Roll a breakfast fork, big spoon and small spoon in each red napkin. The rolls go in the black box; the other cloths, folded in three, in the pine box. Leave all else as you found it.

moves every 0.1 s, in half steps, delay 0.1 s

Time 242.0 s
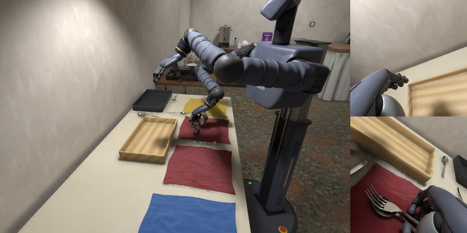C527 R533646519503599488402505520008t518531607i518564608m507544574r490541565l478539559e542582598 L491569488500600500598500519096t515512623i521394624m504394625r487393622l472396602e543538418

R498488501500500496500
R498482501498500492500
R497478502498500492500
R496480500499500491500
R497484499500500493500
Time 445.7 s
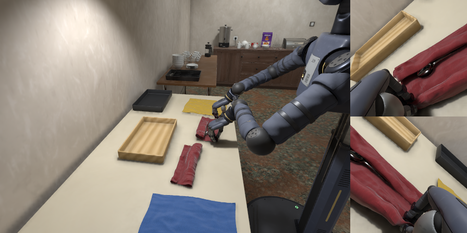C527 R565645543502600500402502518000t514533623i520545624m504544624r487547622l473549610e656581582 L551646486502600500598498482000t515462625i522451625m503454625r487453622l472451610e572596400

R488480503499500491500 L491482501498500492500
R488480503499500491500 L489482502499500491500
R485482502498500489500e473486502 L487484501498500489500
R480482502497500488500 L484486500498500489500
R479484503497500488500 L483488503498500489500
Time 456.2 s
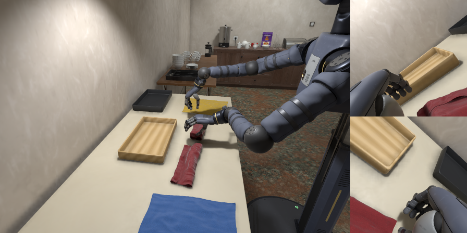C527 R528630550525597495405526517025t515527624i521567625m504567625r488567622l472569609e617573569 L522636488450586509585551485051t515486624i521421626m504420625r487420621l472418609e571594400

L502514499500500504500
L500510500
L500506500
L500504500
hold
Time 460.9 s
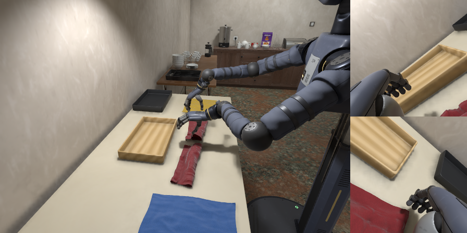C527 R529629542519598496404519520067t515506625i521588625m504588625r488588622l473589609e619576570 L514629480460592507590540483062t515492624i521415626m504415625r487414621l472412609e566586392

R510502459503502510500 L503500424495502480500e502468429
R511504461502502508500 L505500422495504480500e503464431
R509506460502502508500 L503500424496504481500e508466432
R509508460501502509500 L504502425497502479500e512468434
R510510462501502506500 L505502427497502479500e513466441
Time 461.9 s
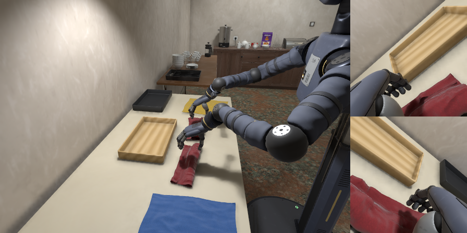C527 R534633521504600499403504525068t515505625i521588625m504588625r488589622l472591609e621584565 L517631443494600501597506477062t515492624i521415626m504414625r487414621l472412609e571572361

R506506475500502504500 L502514476498502492500
R503504486 L501510486
R503504493501500502500 L500504493499500498500
hold
hold
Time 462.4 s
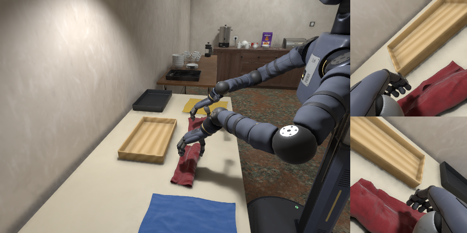C527 R535634516500600500404500526068t515505625i521588625m504588625r488589622l472591609e621586563 L518634437500600500597500476062t515492624i521415626m504414625r487414621l472412609e572570357

R500498500
hold
hold
L501502502
R500500500
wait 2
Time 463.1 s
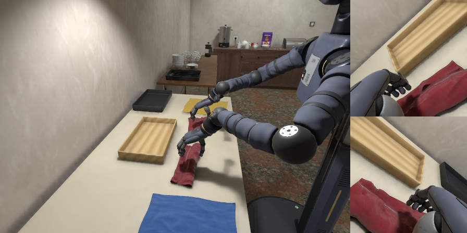C527 R535634516500600500403500526068t515505625i521588625m504588625r488589622l472591609e621586563 L518634437500600500597500476062t515492624i521415626m504414625r487414621l472412609e572570357

R500506500 L502506499
R502512499 L502512499
R503520501 L502520499
R503526501e502504499 L500526500
R502530499 L500530500
R502530499 L500532500
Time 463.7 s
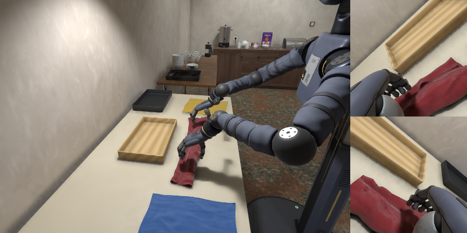C527 R535638516500600500403500526068t515505625i521588625m504588625r488589622l472591609e621587562 L518638437500600500597500476062t515492624i521415626m504414625r487414621l472412609e573572358

R502528499 L502528499
R503522501 L502522499
R503518501 L501516502e498500504
R500514500 L501514502
R498510501 L498510501
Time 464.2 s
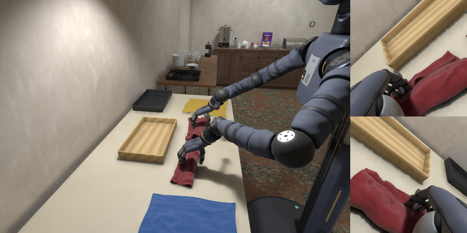C527 R536645516500600500403500526068t515505625i521588625m504588625r488589622l472591609e623590561 L518645437500600500597500476062t515492624i521415626m504414625r487414621l472412609e573574359

R500508500 L500508500
hold
L502500499
hold
hold
Rt500503500i500496500m500496500r500496500l500496501 Lt500495500i500504500m500504500r500504500l500505500
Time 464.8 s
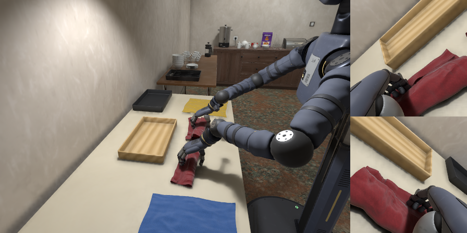C527 R536647516500600500403500526068t515505625i521588625m504588625r488589622l472591609e623590560 L518647437500600500597500476062t515492624i521415626m504414625r487414621l472412609e573575360

Rt500511500i500488500m500488500r500489500l500488501 Lt500487500i500512500m500512500r500512500l500513500
Rt500511500i500488500m500488500r500489500l500489500 Lm500512500r500512500l500513500
Rt500510500i500488500m500488500r500488500 Lt500489500i500512500m500512500r500512500l500512500
Rt500509500i500488500m500488500r500488500l500493499 Lt500490500i500513500m500513500r500512500l500513500
Rt500510500i500488500m500488500r500487500l500489500 Lt500491500i500513500m500513500r500512500l500511500
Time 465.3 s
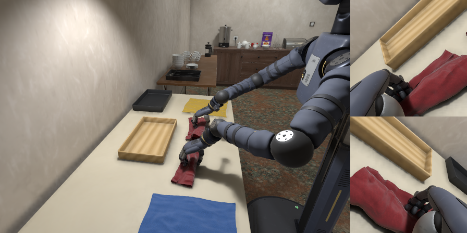C527 R536647516500600500403500526042t515517625i521574625m504574625r488575622l473578609e623590560 L518647437500600500597500476035t515478624i521429626m504429626r487428622l472428609e573575360

Rt500510500i500489500m500489500r500488500l500488500 Lt500490500i500507500m500506500r500505500l501505500
Rt500512500i500494500m500495500r500494500l500490500 L500500500t500496500i500504500m500504500r501504500l501503500
Rt500502500i500498500m500499500r500493500l500493500 Lt500496500
Rt500508498i500494499m500497499r500493500l500492500 Lt501498499i500504499m500503499r500507500l500506500
Rt501513495i500490497m500493498r500492499l500492500 L500500500t501491497i500508498m501505498r500508500l500507500
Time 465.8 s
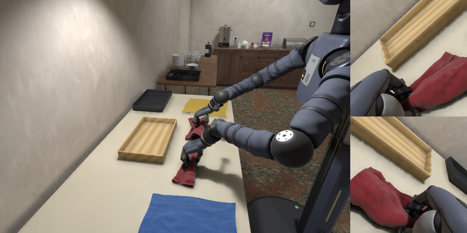C527 R536647516500600500403500526019t515528625i521562626m504563625r488561622l472563609e623590560 L518647437500600500597500476015t515469625i521439626m504439626r488438622l473437609e573575360

Rt501518494i500489497m500493498 Lt501486496i500510497m501506498r500507500l500507500
Lt501489497i500507498
Rr500498500 Lt501492498m500502500
Ri499493497m500497499l500499500 Lt500497499i499503499r500503499l500501500
Rt501510497r500498500 L500500500t500499500i499502500
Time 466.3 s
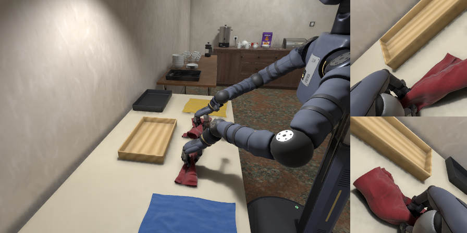C527 R536647516500600500403500526006t515536623i521557625m504557624r488555622l472556609e623590560 L518647437500600500597500476003t516462623i521445625m504444624r488445622l472445609e573575360

Rt501508498i499494498m500497500l500499500 Lt500500501l500501500
Rt500502500i500497500m500499501r500498500 L498500501i500501500r500503500
Rt500500501i500498501r500498500l500499500 Lt500499500r500503500l500502500
Rt500501500i500498500r500497500l500498500 Lt500499500i500501500m500500501r500503500
Ri500497500m500498500 Lt500499500
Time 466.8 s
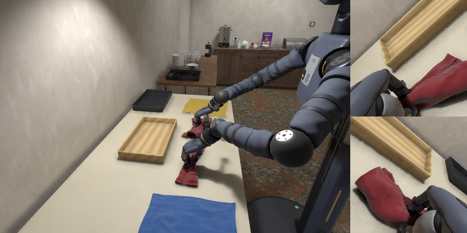C527 R536647516500600500403500526007t515534624i521556626m504557625r487553622l472554609e623590560 L518646437500600500597500476005t515465624i521445625m504444624r487447622l472447609e573575360

Ri500497499r500497499l500498500 L497502499t500499500
Rt500502500 Lm500501500r500503499l500501500
hold
Rt500502500i500499500
Ri500499500l501499500
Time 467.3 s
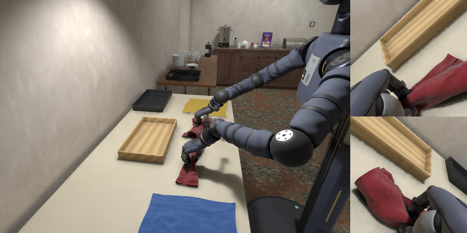C527 R536647516500600500403500526007t515532624i521554625m504555625r487551622l472552609e623590560 L518646437500600500597500476005t515466625i521446625m504445625r487449622l472448609e573575360

Rr500498500 Ll500501500
Rm500499500
hold
hold
Rl500499500
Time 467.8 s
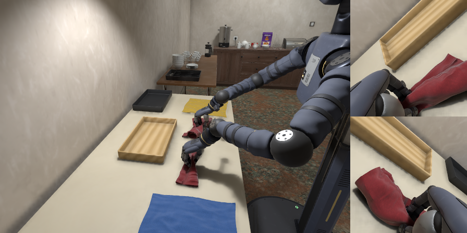C527 R536647516500600500403500526007t515532625i521555626m504554625r487550622l473551609e623590560 L518646437500600500597500476005t515466625i521446625m504445625r487449622l472449609e573575360

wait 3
R500498500 L498500501
R500496500 L498498501
R498492501 L500494500
R500490500 L500488500
R500486500 L500486500
R500484500 L500484500
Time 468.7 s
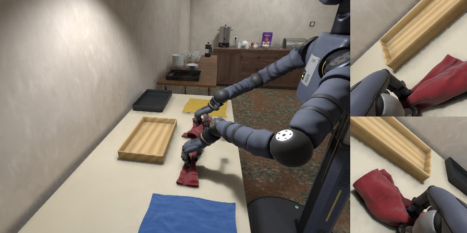C527 R536645516500600500403500526007t516532625i521555626m504554625r487549622l473550609e623590561 L518645437500600500597500476005t515465625i521446625m504445625r487450622l472449609e573574360

R500482500 L500484500
R500480500 L500482500
R500476500 L501476502
R502472499501500502500 L501472502501500502500
R502470499 L500468500502500503500
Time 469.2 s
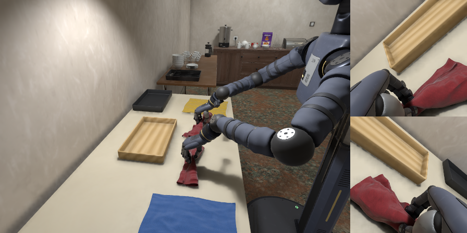C527 R536641516500600500403500526006t516533624i521554625m504554625r487549622l473550609e622588562 L518641437500600500597500476004t515464624i521446625m504445625r487451621l472449609e573572359

R502468499500500504500i500499500 L500466500
R500466500 L500466500499500503500
R500466500502500503500e495486510 L500466500500502504500
R500468500r500499500e495484510 L502468499
R502472499501500502500 L502472499501500502500
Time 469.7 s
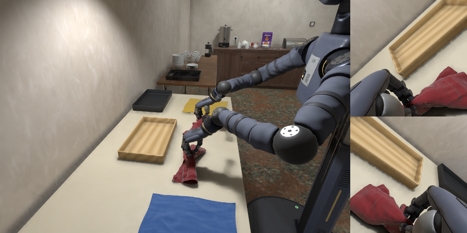C527 R536632516496600501404496526004t516534624i521553625m504554625r487549622l473550609e622586564 L517632437497600501597504475004t515464624i521446625m504445625r487451621l472449609e573570356

R500478500499500503500 L500478500t500502500i500494500m500495500r500491500l500494500
R500486500 L501486502501500502500r501492500l500488500
Rt499499500i500508500m500506500r500511500l499515501 L501492502
R500498500l500513500 L500498500t500501500r500495500
Ri500506500 Lr500496500
